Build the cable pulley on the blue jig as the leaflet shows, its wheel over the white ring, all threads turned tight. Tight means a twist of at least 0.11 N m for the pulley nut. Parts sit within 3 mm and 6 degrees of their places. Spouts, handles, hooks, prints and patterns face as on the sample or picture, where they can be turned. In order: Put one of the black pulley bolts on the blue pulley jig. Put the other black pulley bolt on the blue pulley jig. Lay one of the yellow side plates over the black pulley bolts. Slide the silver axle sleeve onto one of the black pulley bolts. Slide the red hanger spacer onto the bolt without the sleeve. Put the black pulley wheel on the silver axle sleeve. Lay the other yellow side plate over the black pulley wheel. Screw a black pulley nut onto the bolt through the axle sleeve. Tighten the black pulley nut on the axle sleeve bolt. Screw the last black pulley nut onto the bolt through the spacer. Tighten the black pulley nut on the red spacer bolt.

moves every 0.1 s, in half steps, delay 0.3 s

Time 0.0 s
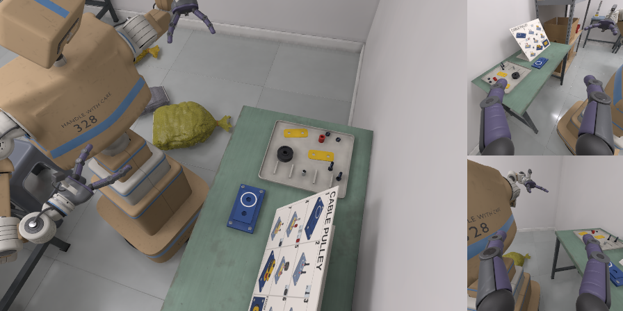C557 R389676368552507585586500448126t500426646i500574647e309704317 L444664481519534408402501480126t500575646i500426647e408691554

R497498501 L497498501
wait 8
Lt500499500i500501500
Lt500488500i500512500
L498496499500498500500t500488500i500512500e488498502
Lt500490500i500511500
L497498501t500493500i500511500
Lt500494500i500511500
L497498501t500495500i500511500
Lt500494500i500511500
Lt500493500i500511500
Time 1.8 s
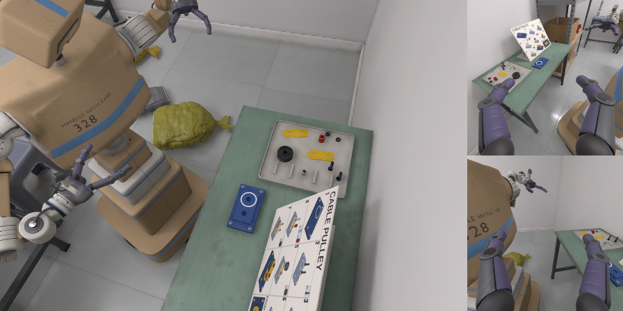C557 R389676368552507585586500448126t500426646i500574647e309704317 L444664481520534408402501479099t500559647i500443647e406691554

L496496500t500492500i500511500
Lt500492500i500512500
L496496500t500492500i500512500
Lt500492500i500512500
Lt500493500i500513500
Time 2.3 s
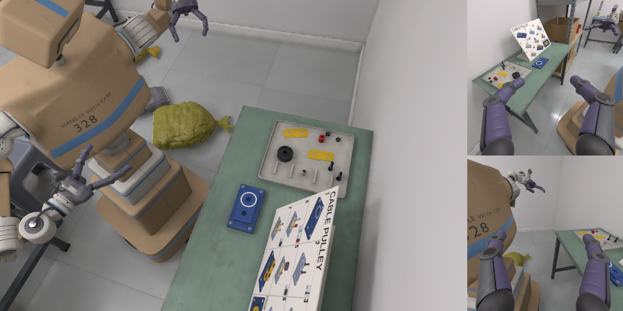C557 R389676368552507585586500448126t500426646i500574647e309704317 L444664481520534408402501479072t500548647i500460647e406691554

Lt500489500i500506500
Lt500488500i500506500
Lt500487500
Lt500498499i500504499
R498496499 L497496501t500490496i500517494
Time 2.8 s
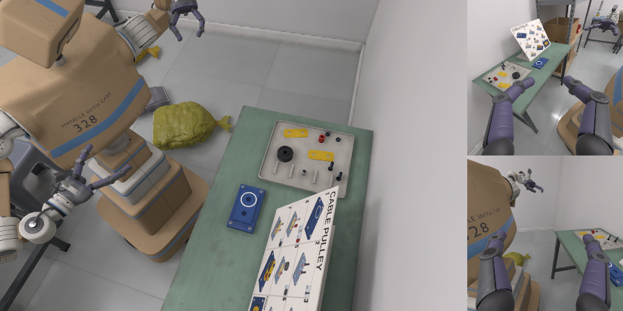C557 R389676368552507585586500448126t500426646i500574647e309704317 L443664481520534408402501479042t500534647i500476647e406691554

R497488501e499490497 L497488501t500497499i500503499e481486505
R497476501e494474498 L497476501t500488498i500512496e467470508
R496462500e492458499 L497462501t500503502i500492503e462454508
R497452501e494450498 L497452501t500501501e467444508
R497444501e500448496 L497444501e475438509
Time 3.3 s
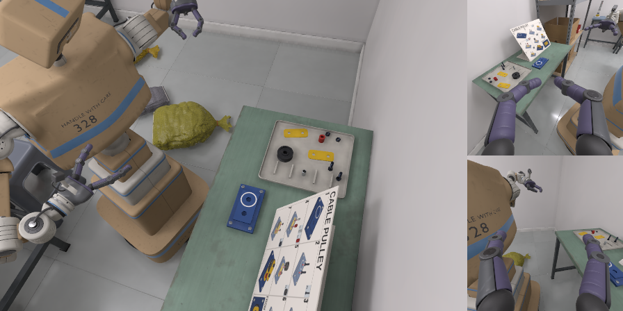C557 R389676368551507585586500448126t500426646i500574647e309703316 L443663481520534408402501479018t500522644i500487644e405690555

R498448499e499452497 L497448501e482446508
R498458499e497456501 L497456501e483454504
R498456499e497454501 L497454501i500499500e484452502
R497454501e497452501 L497454501e484450502
R497454501e496452500 L497454501e484450502
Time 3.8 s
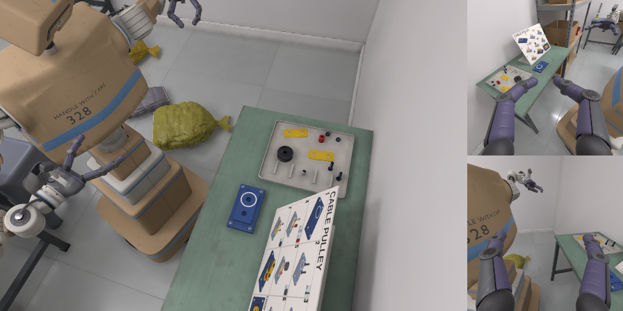C557 R389663368552507585586500448126t500426646i500574647e308689316 L443650481520534408402501479025t500522646i500480647e397673557

R497456501e496454500 L498456499e486452503
R497456501e497454501 L498454499e486452503
R497454501e498454499 L497454501e486450503
R497458501e497456501 L497458501e486452503
R498458499e497456501 L497458501e486452503
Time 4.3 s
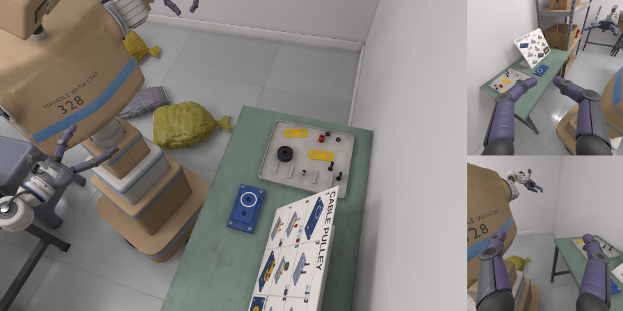C557 R389651368552507585586500448126t500426646i500574647e307676316 L443639481520534408402501479026t500522646i500479647e393659558

R498456499e497454501 L498456499e484448502
R497458501e496456500 L497458501e480448501
R497468501e493460501 L497468501e478454500
R497480501e495472502 L497478501e478466500
Le483480500
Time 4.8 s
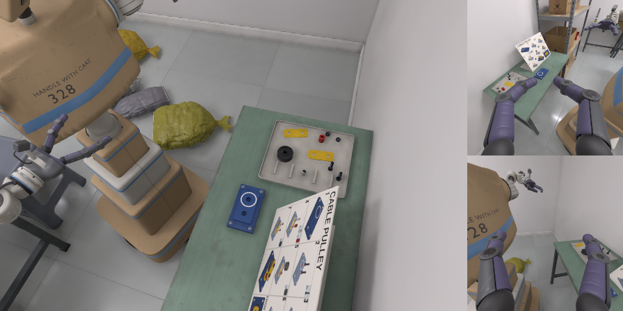C557 R389640368552507585586500448126t500426646i500574647e306665316 L443628481520534408402501479026t500522646i500479647e389645559

hold
hold
hold
hold
B500501498
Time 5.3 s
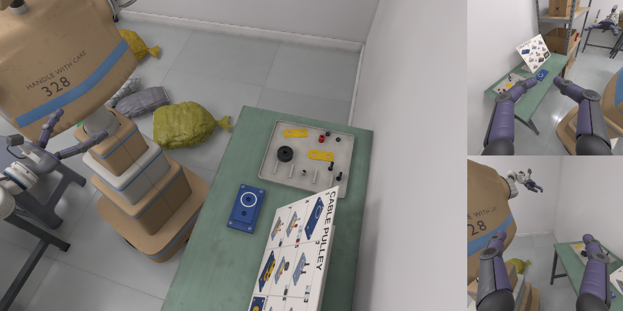C557 R389638368552507585586500448126t500426646i500574647e305661316 L443625481520534408402501479026t500522646i500479647e386640559

B500503490
L497498501 B501507478
B502511465
B502515454
B503519443
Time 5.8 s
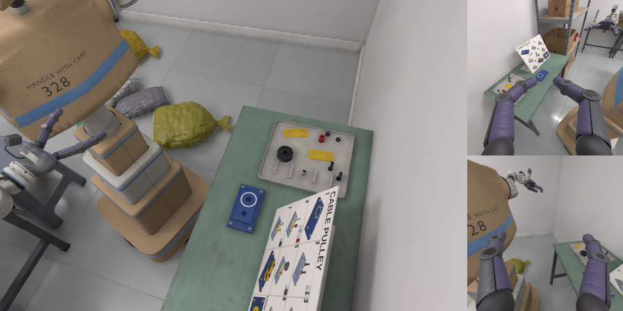C557 R388637368554507584584500446126t500426646i500574647e303661318 L445625479517534407402501482026t500522646i500479647e391640559

B504521434
B504523429
B505525422
B505525421
B505525420
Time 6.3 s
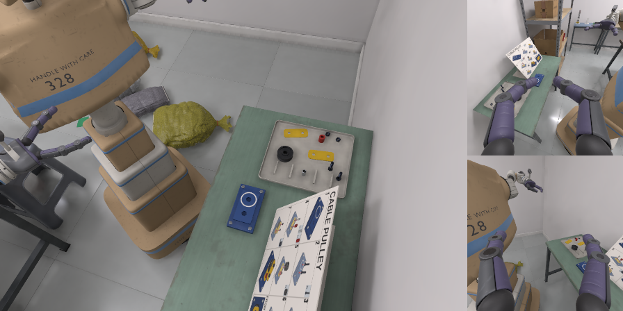C557 R380637367571507571571500429126t500426646i500574647e287661337 L460625464497534406400501503026t500522646i500479647e423640554

B504525422
B504524425
B504522432
B504520439
B503517448
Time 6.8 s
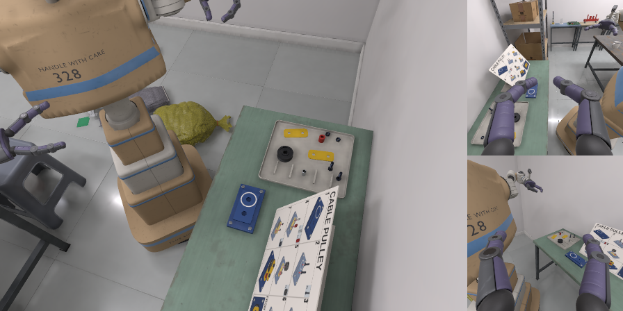C557 R370637369587507548548500412126t500426646i500574647e271661366 L473625439471534410405501531026t500522646i500479647e463640536

B502513459
B501509472
B500505484
hold
hold
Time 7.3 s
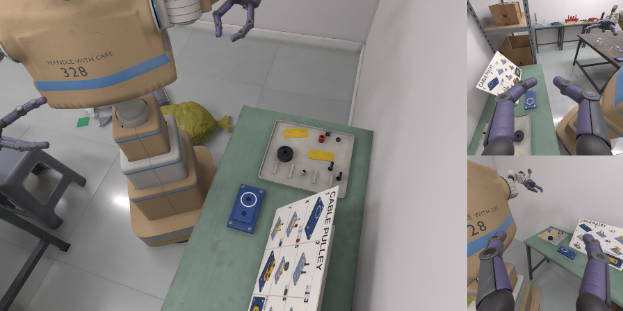C557 R364637371594507532532500405126t500426646i500574647e267661386 L478625423456534417412501547026t500522646i500479647e484640520

hold
hold
hold
hold
L503498497501498503500
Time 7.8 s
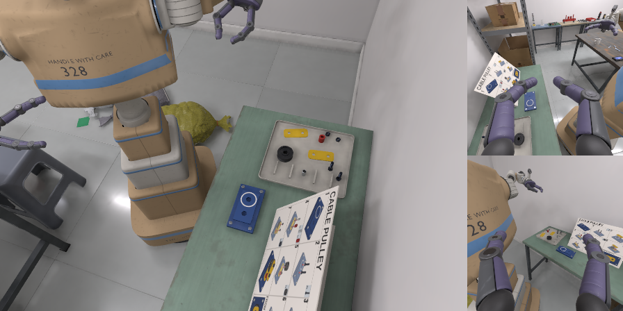C557 R364637372595507531531500405126t500426646i500574647e266661387 L478625422455534417412501548026t500522646i500479647e485640519

L517496485503492508500
L538498466507484516500
L558504446512476524500
L577514426520466532500
L595532409526456536500
L610558398531446541500
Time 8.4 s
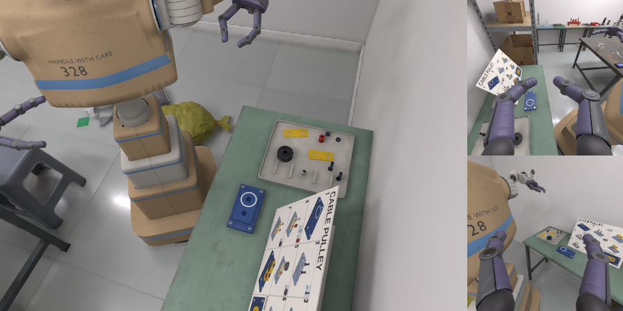C557 R364637372595507531531500405126t500426646i500574647e266661387 L486625415460533415408490539026t500522646i500479647e491637516

L618588395537436541500e568464428
L623620399543428537500e569468414
L621650415549424528500e562472400
L615670439552420516500e558478394
L609680466552418504500e549486388
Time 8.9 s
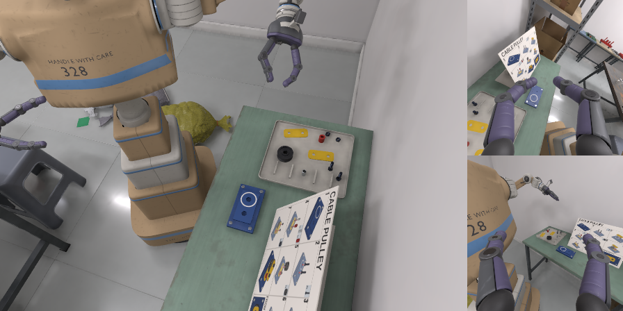C557 R364637372595507531531500405126t500426646i500574647e266661387 L515645389487550414413452485026t500522646i500479647e508627499

L599674495547424491500
L586654515541432478500
L576632531536440469500
L564600534529452464500
L549570533521464463500
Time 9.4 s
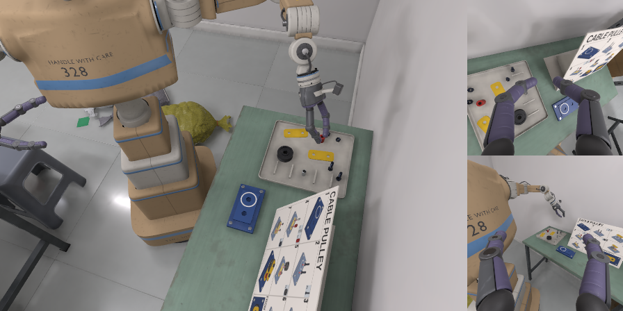C557 R364637372595507531531500405126t500426646i500574647e266661387 L544690382533579449448470420026t500522646i500479647e519624472

L536546528516474466500e500520431
L524526520509484471500e494512446
L515510510506490481500
L506502507502496490500
hold
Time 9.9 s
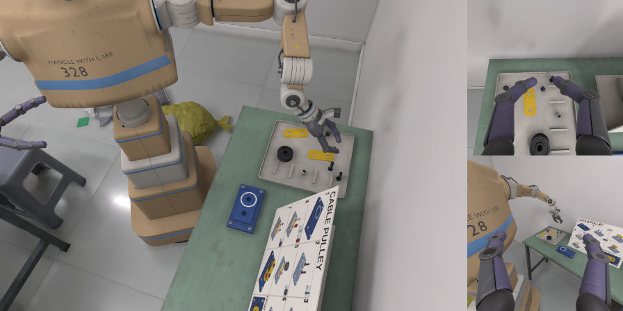C557 R364637372595507531531500405126t500426646i500574647e266661387 L557708390565572477470498405026t500522646i500479647e520629454

hold
hold
hold
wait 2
L498496499
hold
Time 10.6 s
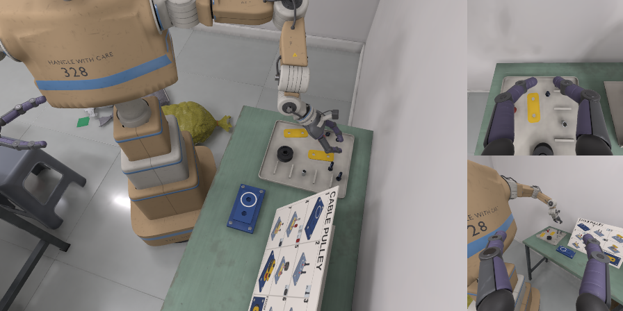C557 R364637372595507531531500405126t500426646i500574647e266661387 L558708391569570479471500404026t500522646i500479647e520629452

hold
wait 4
L495510502501500498500
L490526503
L486544503500498496500
L484554502498498495500
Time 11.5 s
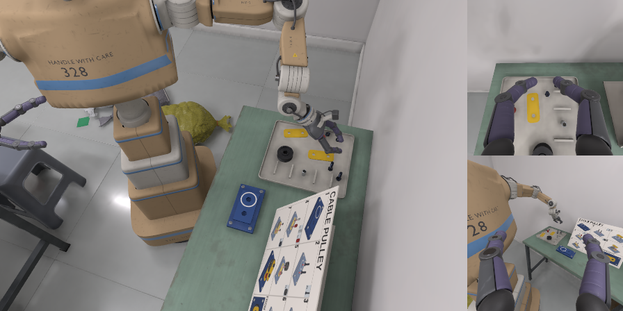C557 R364637372595507531531500405126t500426646i500574647e266661387 L558709391569569479471500404026t500522646i500479647e520629452

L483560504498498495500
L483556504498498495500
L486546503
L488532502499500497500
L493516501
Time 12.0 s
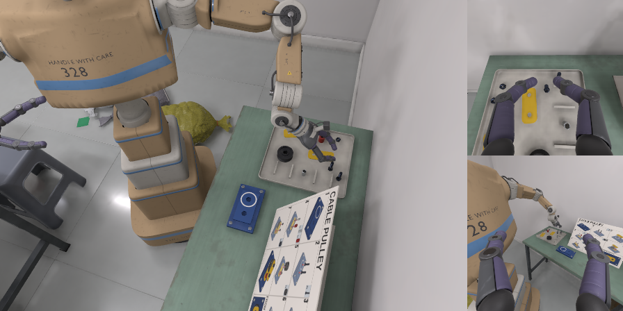C557 R364637372595507531531500405126t500426646i500574647e266661387 L555723391572566480473501404026t500522646i500479647e518636445

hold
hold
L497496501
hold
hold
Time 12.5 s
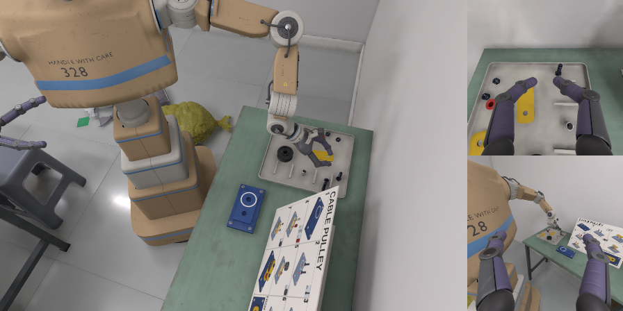C557 R364637372595507531531500405126t500426646i500574647e266661387 L554728391573565480473500404026t500522646i500479647e517638442

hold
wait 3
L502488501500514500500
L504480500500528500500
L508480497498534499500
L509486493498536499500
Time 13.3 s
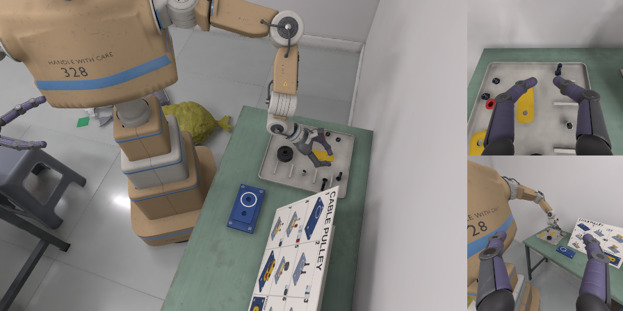C557 R364637372595507531531500405126t500426646i500574647e266661387 L554728391573565480473500404026t500522646i500479647e517638442

L514494486498538499500
L516500483498538499500
L518504481498538499500
L518506483498536499500
L517506485498536499500
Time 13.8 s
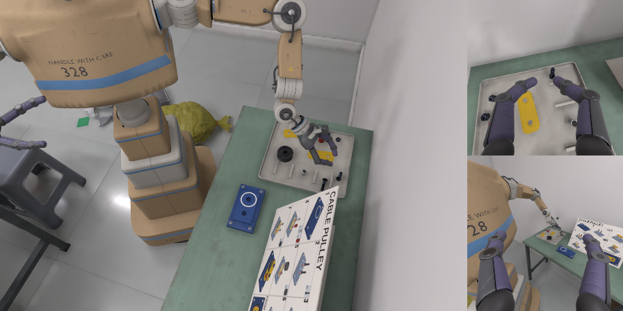C557 R364637372595507531531500405126t500426646i500574647e266661387 L556726388563565458445501417026t500522646i500479647e520634455

L513506488498534499500
L507502492498522499500
hold
hold
hold
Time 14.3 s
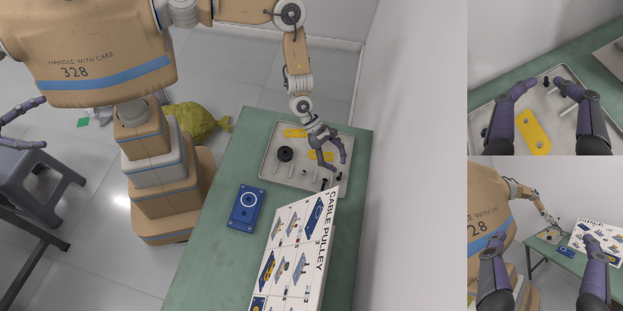C557 R364637372595507531531500405126t500426646i500574647e266661387 L561728383548564441422501437026t500522646i500479647e520635456

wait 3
L501506496
L506516491
L506522490
L505524493t500496501i500506500
L502524494500498500500
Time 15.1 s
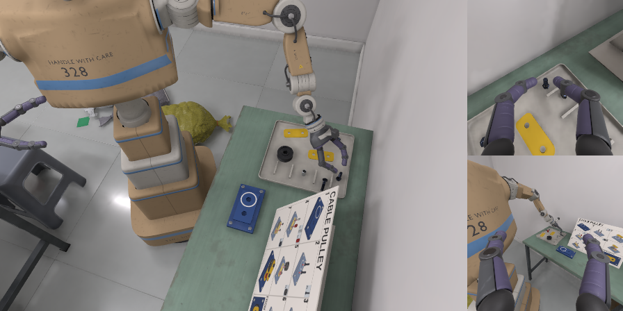C557 R364637372595507531531500405126t500426646i500574647e266661387 L561730382547564440421500438026t500522646i500479647e519637453

L499520497t500496500i500506500
L497510501t500494500i500506500
Lt500494500i500506500
Lt500495500i500506500
Lt500494500i500506500
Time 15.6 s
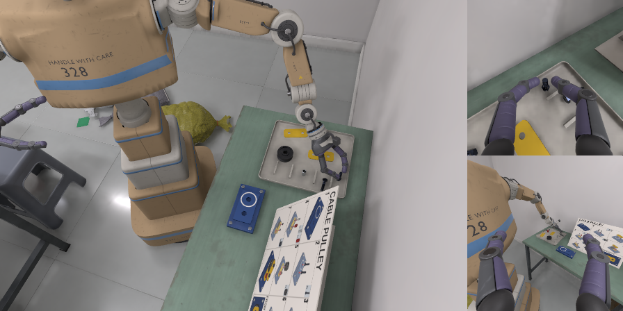C557 R364637372595507531531500405126t500426646i500574647e266661387 L563736380548564440422500438016t500517646i500485647e518641448

Lt500497499i500504498
Lt500495497i500509495
Lt500492496i500514493
Lt500491496
hold
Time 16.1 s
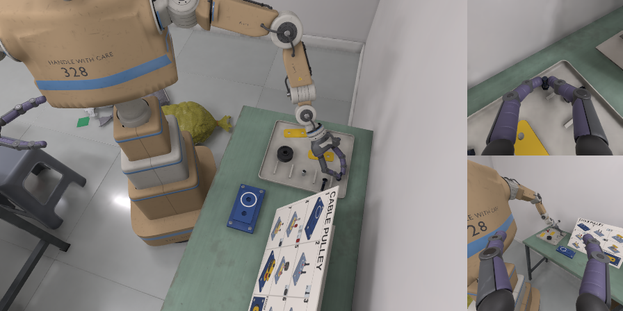C557 R364637372595507531531500405126t500426646i500574647e266661387 L563736380548564440422500438006t500512647i500489648e518641448

hold
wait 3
L496482500t500487494i500519491
L490470498t500485493i500522489
L472458495
L452454491
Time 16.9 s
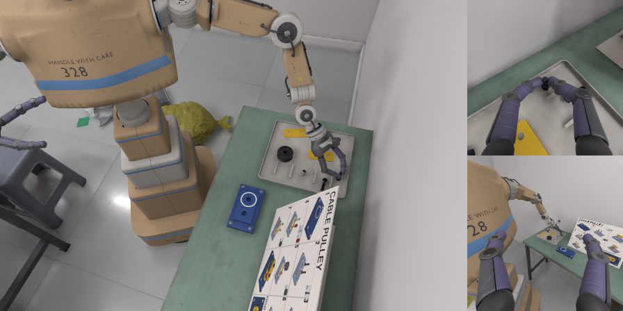C557 R364637372595507531531500405126t500426646i500574647e266661387 L562735380548564440422500438005t500511646i500490646e518641449

L428462486
L411474481500498500500
L402486480
L399492479499498502500
L399496479
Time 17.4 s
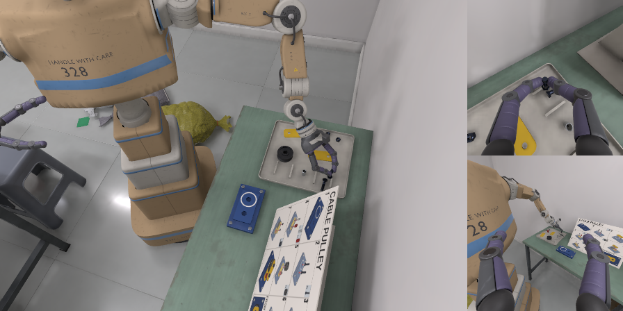C557 R364637372595507531532500405126t500426646i500574647e266661387 L549727377548564441422500437004t500511646i500490646e520635454

L401498479500498500500
L400498481
L399496479
L401496479500498500500
L398498480
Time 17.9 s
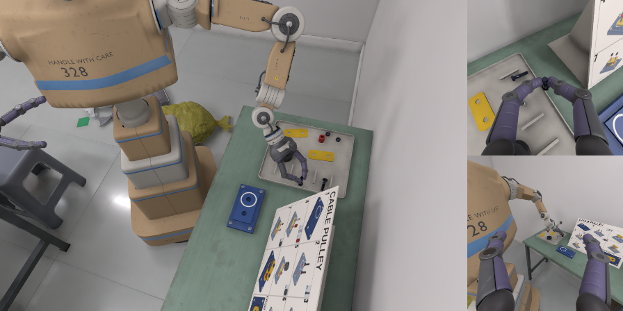C557 R364637372595507531532500405126t500426646i500574647e266661387 L523726371549564441423500436004t500511646i500490646e518639445

L398498480500498500500
L401498479500498500500
L410502483
L421508488500498500500
L442514489
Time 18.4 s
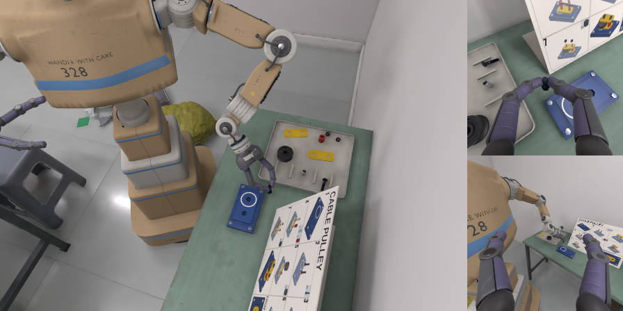C557 R364637372595507531531500405126t500426646i500574647e266661387 L497726365550564442424500435004t500511646i500490646e511650433

L464518492498498499500
L484512496
hold
hold
hold
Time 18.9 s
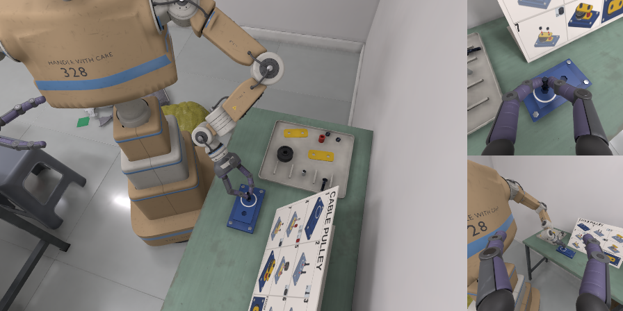C557 R364637372595507531531500405126t500426646i500574647e266661387 L484730362551564443425500433004t500511646i500490646e503660427

hold
hold
L501498503
hold
L501498503
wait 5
L500500504
L501502507502500501500
L501504507502502501500
L501506507503502499500
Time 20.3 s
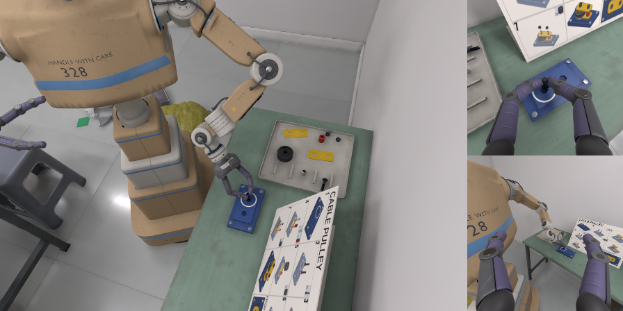C557 R364637372595507531531500405126t500426646i500574647e266661387 L484730362551564443425500433004t500511646i500490646e503659427

L502504505
L500504504
L501504503
L499504502
L499502502
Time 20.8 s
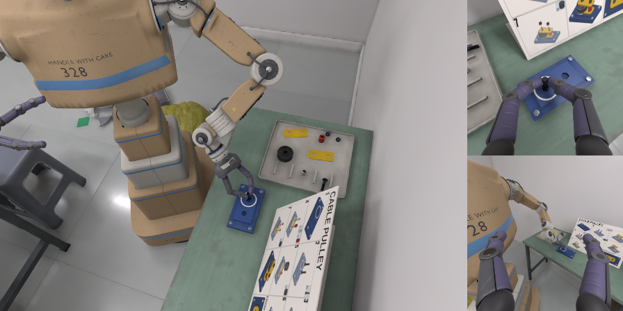C557 R364637372595507531531500405126t500426646i500574647e266661387 L484732363551565443425501434004t500511646i500490646e503659427

hold
L499502502
L499504502
hold
L501502503
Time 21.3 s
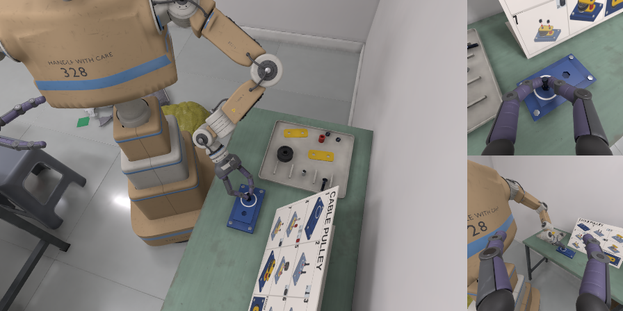C557 R364637372595507531531500405126t500426646i500574647e266661387 L484733363551565443425501434004t500511646i500490646e503659426

hold
hold
hold
Lt500493497i500511495
L499498502500498500500t500501500i500501500
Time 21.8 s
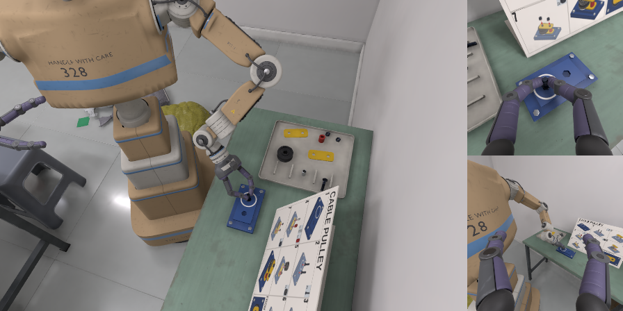C557 R364637372595507531531500405126t500426646i500574647e266661387 L484734363551565443425501434004t500511646i500490646e503659425

Lt500502500i500498500
Lt500504500i500496500
Lt500507500i500492500
hold
hold
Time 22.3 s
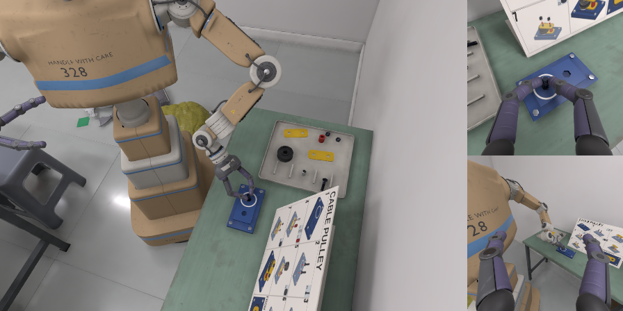C557 R364637372595507531531500405126t500426646i500574647e266661387 L484734363551565444425501433009t500514646i500488647e502660426

Lt500501500
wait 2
R499494502 L501494503
R499482502e500480500 L501482503e497482497
R500464504e498460499 L501464503e493462491
R500448504e498448499 L500448500e492454488
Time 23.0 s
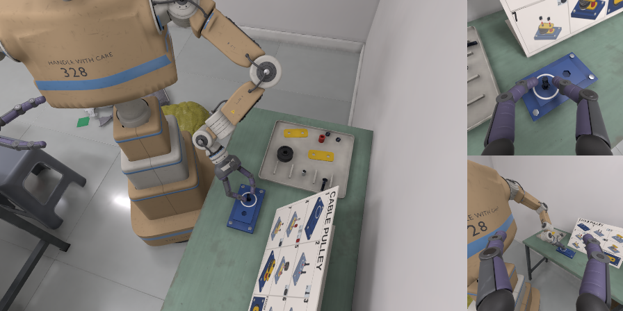C557 R364637372595507531531500405126t500426646i500574647e266661387 L484734363551565444425501433022t500520646i500481647e502660426

R499444504e500450494 L499444502e494462498
R499446502e502452494 L499448502e494464500
R501452503e501454498 L499452502e492460493
R501454503e500454500 L499454502e490456487
R499458502e500454500 L499456502e490452483
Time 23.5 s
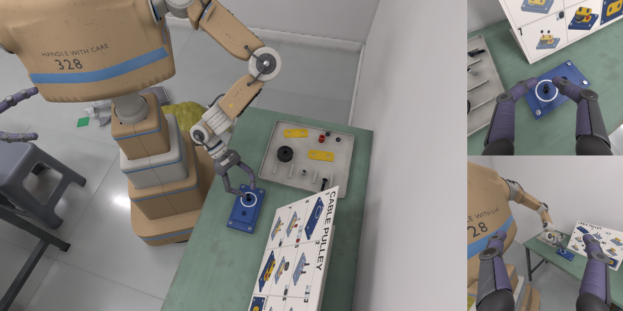C557 R364628372595507531532500405126t500426646i500574647e266652387 L484725363551565443425501434022t500520646i500481647e502651425

R499468504e499458504 L501468503e485448472
R500484504e499478504 Le486468475
L500494500
hold
L501496503
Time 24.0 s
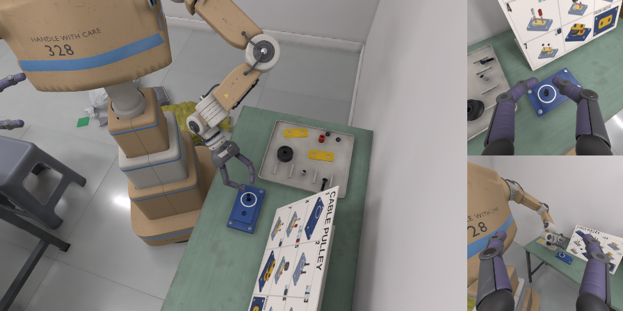C557 R364617372595507531532500405126t500426646i500574647e265641387 L484714363551565443425501434022t500520646i500481647e500639421

hold
hold
L507502505501496503500
R499498502 L522512511503488510500e507492499
L544524520503476519500e515486506
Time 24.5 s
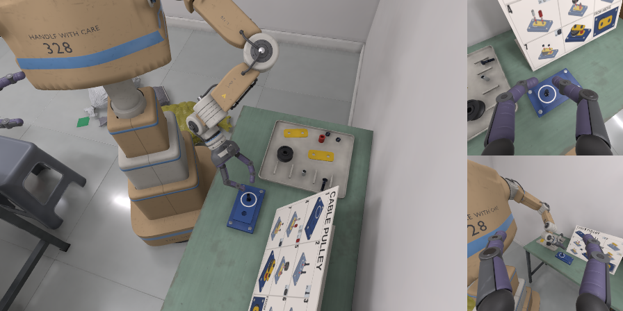C557 R364617372595507531531500405126t500426646i500574647e265640387 L484714363551565444425501433022t500520646i500481647e499638420

L565536531503462529500e523478513
L583544544504448538500e530474523
L595544558504434545500e534470529
L604540568501420550500e538466535
L601532575501412552500e536466538
